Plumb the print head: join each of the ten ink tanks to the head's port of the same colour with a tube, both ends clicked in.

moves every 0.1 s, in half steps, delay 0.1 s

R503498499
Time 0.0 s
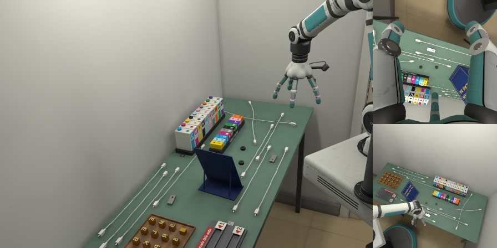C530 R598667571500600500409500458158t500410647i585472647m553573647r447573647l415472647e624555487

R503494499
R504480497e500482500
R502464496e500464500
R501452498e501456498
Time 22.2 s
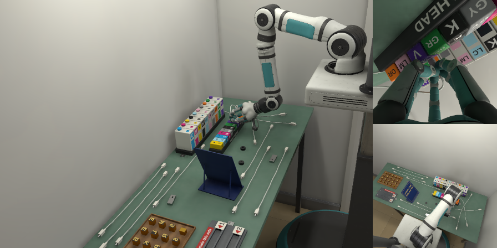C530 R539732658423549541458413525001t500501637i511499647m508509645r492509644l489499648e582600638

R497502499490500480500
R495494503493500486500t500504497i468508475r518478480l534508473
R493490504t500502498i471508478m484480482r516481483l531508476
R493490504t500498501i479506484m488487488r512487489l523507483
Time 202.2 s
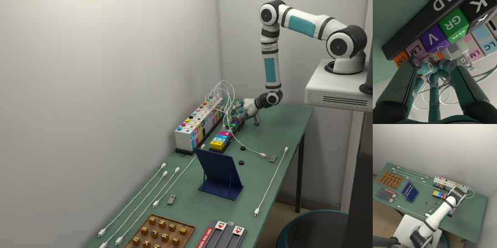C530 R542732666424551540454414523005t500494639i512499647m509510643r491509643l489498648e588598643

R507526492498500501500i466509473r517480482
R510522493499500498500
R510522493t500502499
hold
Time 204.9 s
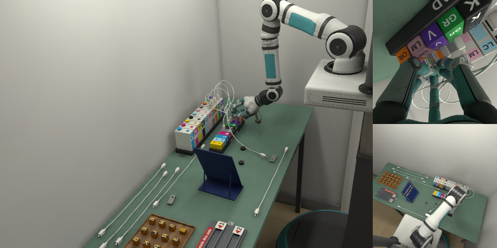C530 R545728665427556539450417525009t500496636i515498647m511513644r489512643l485498647e589592642

R534476483t500487508i506495500r498504502l494496500
R513492494t500489506i503496500m500502502r499503502
Rt500493504l498498500
Rt500496502m499500501r500502501
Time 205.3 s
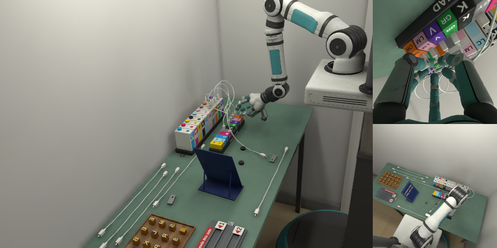C530 R551724662427556539450417525025t500482645i521493647m514518646r487516646l479494647e592587643

R502494499t500498501
R501472497499502498500
R501446497497502495500
R502424495496504488500t500499500
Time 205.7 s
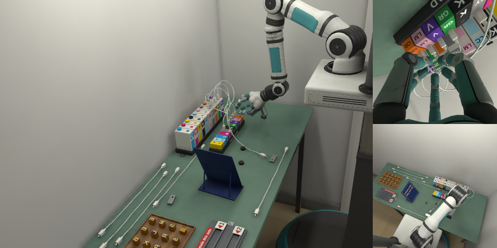C530 R550720662428557539449418526027t500479646i521493647m513518647r488517646l479493647e593584642

R501410493495506485500
R500404491494508483500
R499404489491510482500
R500406478489512483500
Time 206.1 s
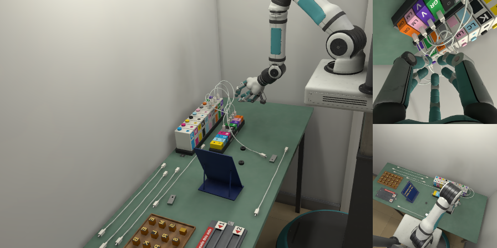C530 R551701660437567540441426532027t500478646i521493647m513518647r488518646l479493647e599561628

R503412465487510482500
R502430445482508482500
R502448432479506481500
R500466428480502479500
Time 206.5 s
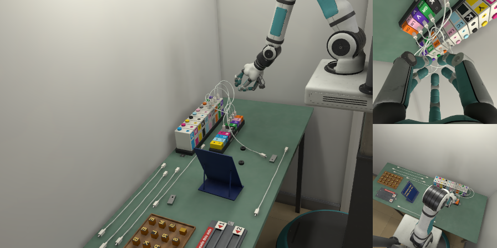C530 R551684650450579535435439545027t500478646i521493647m513518647r488518646l479493647e612541606

R503484429479496477500
R501498430480490474500
R501506435481488471500
R499512436481490471500
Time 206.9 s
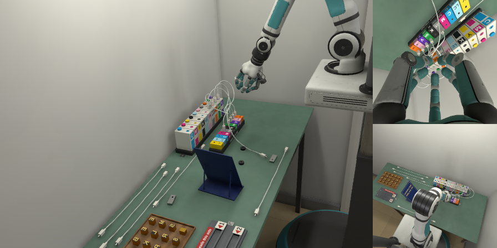C530 R552681634465591521423459550028t500478646i521493647m513518647r488518646l479493647e618536595

R498520438478494471500
R499526449478500471500
R499532458479504472500
R501538466479506472500
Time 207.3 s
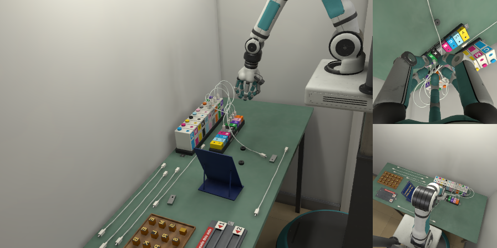C530 R552686621486599506416485552028t500478646i521493647m513518647r488518646l479493647e612538594

R501540470478508473500
R500542478478510475500
R500546482480512474500
R502548486480512474500
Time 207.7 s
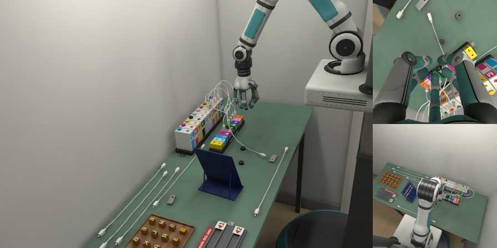C530 R552696614507599490419511558028t500478646i521493647m513518647r488518646l479493647e599545598

R503548487480514474500
R504550489480514474500
R502552490479514477500
R502554490479514477500
